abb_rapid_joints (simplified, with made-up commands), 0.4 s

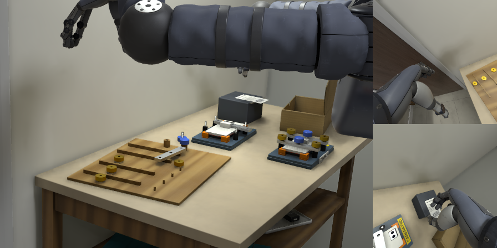R joints 35 82 -39 68 52 -62 61, 461 -748 182, 0 -1 -100, 38 -92 1, 24, tips 15 28 124, 24 67 125, 6 67 125, -10 40 66, -21 39 59. L joints 86 13 -67 86 49 -97 62, 611 -4 358, 0 0 -100, -100 0 0, 96, tips 15 12 123, 21 -106 124, 4 -106 125, -13 -107 122, -28 -104 102. Torso joints 751. Base. Camera 72 1142 578, 28 -92 -29, -95 -30 6
T_ROB_R: MoveAbsJ [34.6,81.6,-38.7,68.5,52.4,-62.5,61.1], v10, fine, tool0;
T_ROB_R: g_MoveTo 23.6;
T_ROB_R: Set_thumb [15.0,28.3,124.1];
T_ROB_R: Set_index [23.6,66.7,124.9];
T_ROB_R: Set_middle [6.0,67.0,124.7];
T_ROB_R: Set_ring [-9.8,40.3,65.7];
T_ROB_R: Set_little [-21.1,39.4,59.2];
T_ROB_L: MoveAbsJ [86.3,12.5,-66.9,85.8,49.4,-97.0,62.4], v10, fine, tool0;
T_ROB_L: g_MoveTo 96.0;
T_ROB_L: Set_thumb [15.1,12.0,123.1];
T_ROB_L: Set_index [21.1,-105.7,124.2];
T_ROB_L: Set_middle [4.0,-106.2,125.3];
T_ROB_L: Set_ring [-12.5,-106.9,121.5];
T_ROB_L: Set_little [-28.1,-104.4,102.2];
Set_torso [751.4];
Set_base [0.0,0.0,0.0];

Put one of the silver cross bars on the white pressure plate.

T_ROB_R: MoveAbsJ [33.5,81.5,-41.0,86.4,45.0,-81.6,91.7], v300, fine, tool0;
T_ROB_R: g_MoveTo 26.9;
T_ROB_R: Set_thumb [15.1,26.1,124.5];
T_ROB_R: Set_index [23.6,67.3,125.5];
T_ROB_R: Set_middle [6.0,66.7,124.5];
T_ROB_R: Set_ring [-9.8,40.4,66.7];
T_ROB_R: Set_little [-21.4,39.4,59.8];
